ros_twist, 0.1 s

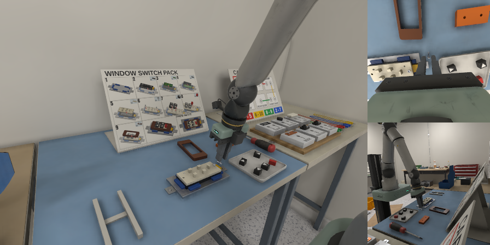R 447 -109 32, 17 -1 -99, -4 -100 0, 13. Camera 91 307 346, 76 -54 -36, -56 -82 6

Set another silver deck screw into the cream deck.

twist: {linear: {x: 0.000, y: 0.000, z: -0.020}, angular: {x: 0.00, y: 0.00, z: 0.00}}
gripper: {position: 0.013}
